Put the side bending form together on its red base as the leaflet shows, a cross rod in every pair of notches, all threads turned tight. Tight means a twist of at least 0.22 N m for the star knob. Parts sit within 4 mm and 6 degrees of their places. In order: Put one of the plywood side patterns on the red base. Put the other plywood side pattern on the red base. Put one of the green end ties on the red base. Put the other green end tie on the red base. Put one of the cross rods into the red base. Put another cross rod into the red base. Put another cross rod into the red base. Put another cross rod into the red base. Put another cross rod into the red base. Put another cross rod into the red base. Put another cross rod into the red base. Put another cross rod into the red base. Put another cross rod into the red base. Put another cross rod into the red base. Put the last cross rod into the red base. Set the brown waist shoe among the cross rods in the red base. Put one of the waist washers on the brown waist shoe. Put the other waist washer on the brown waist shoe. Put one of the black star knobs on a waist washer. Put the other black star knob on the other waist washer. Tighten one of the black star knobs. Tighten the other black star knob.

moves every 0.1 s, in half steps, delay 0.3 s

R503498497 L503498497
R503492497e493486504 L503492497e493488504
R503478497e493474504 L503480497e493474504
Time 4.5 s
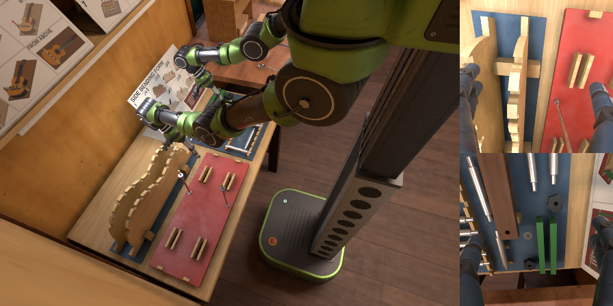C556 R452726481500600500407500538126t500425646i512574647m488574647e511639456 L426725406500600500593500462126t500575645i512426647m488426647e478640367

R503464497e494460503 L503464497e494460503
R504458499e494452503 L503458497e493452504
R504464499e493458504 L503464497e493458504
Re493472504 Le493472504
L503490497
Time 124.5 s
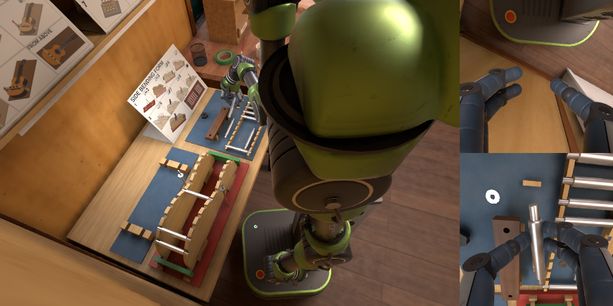C556 R479734475503600497599496483009t500487644i512513646m488513646e519660391 L532797292500600500600500504034t500526646i512475647m488475647e539658291

R421458380500454494500
R418460380500456494500
R420462378500458494500
R426464373499460496500
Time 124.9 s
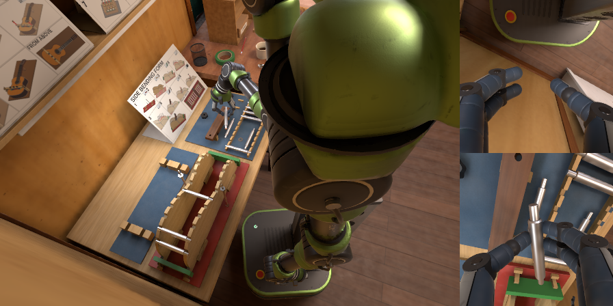C556 R469728454508600499599493508009t500487644i512513646m488513646e528658384 L532797292500600500600500504034t500526646i512475647m488475647e539658291

R433466369500462497500
R440468365500464497500
R447468361500464497500
R455468358500464497500
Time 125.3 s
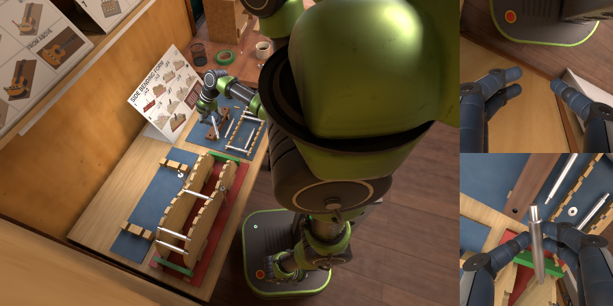C556 R457722435511599502595488530009t500487644i512513646m488513646e536657387 L532797292500600500600500504034t500526646i512475647m488475647e539658291

R463468355500464497500
R478468353500464497500
R490468352502462496500
R500472351502460496500
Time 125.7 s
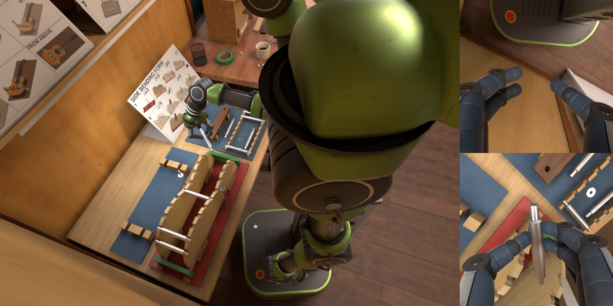C556 R449717414513599506587486548009t500487644i512513646m488513646e540657396 L532797292500600500600500504034t500526646i512475647m488475647e539658291

R502476350503458497500
R492480351503458497500t500520491i500482491m500481491
R478484350503456497500
R465486351503456497500
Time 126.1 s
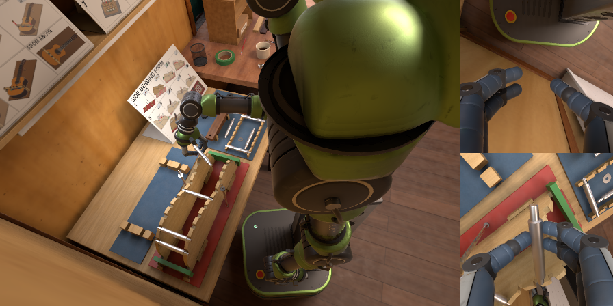C556 R447712391513599511574483565009t500487644i512513646m488513646e538657404 L532797292500600500600500504034t500526646i512475647m488475647e539658291

R458486352503456497500
R456486356503458497500
R457488366503462497500
R467496395503470497500
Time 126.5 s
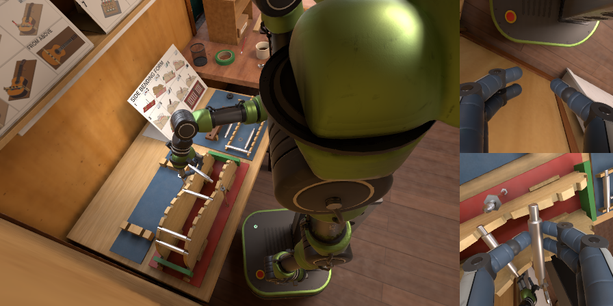C556 R444710368511598517557480580009t500487644i512513646m488513646e525660405 L532797292500600500600500504034t500526646i512475647m488475647e539658291

R477506427500478497500
R489508461499488499500
hold
hold
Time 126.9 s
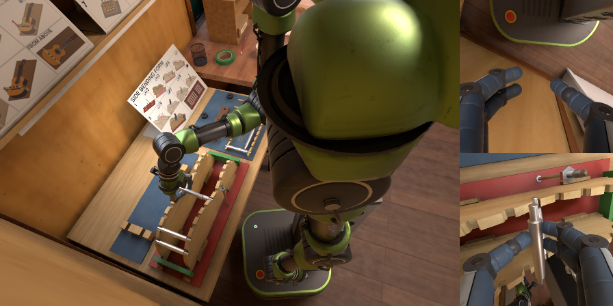C556 R438708349509597522539477589009t500486644i512513646m488513646e511660398 L532797292500600500600500504034t500526646i512475647m488475647e539658291

hold
hold
hold
hold
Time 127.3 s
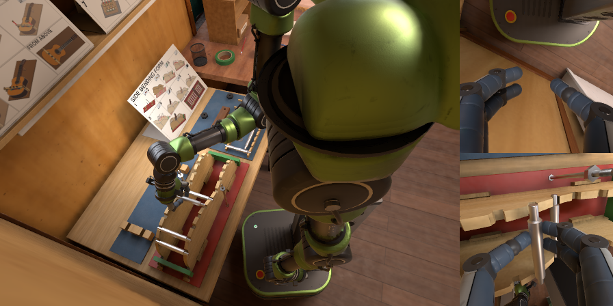C556 R437709345509597521536477590009t500486644i512513646m488513646e510660397 L532797292500600500600500504034t500526646i512475647m488475647e539658291

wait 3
R501504504497500497500
R503508506497500494500
R502512509496502490500
R502514509495502488500
R503520506
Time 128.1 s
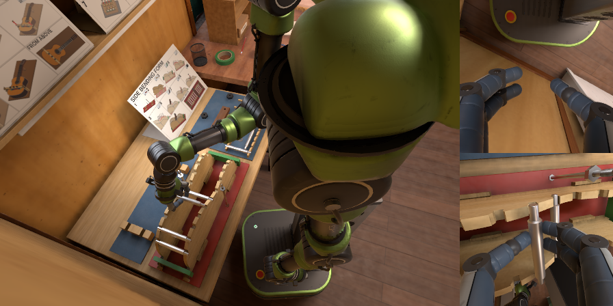C556 R437710345509597521536477591009t500486644i512513646m488513646e510660397 L532797292500600500600500504034t500526646i512475647m488475647e539658291

R503528503497500494500
R503530503
R503530503t500515493i500486494m500485493
R501520501t500505498i500495498m500495498
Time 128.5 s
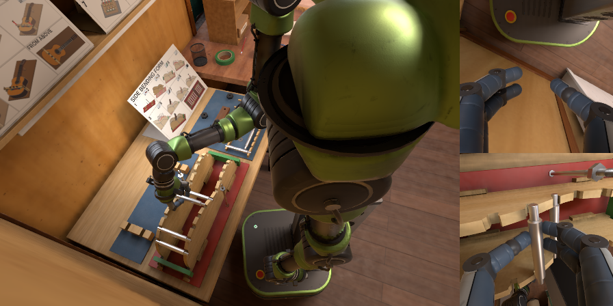C556 R437712346515597518535477591009t500486644i512513646m488513646e509660397 L532797292500600500600500504034t500526646i512475647m488475647e539658291

Rt500499500i500501500m500501500
Rt500498500i500502500m500502500
Rt500497500i500503500m500503500
Ri500503500m500503500
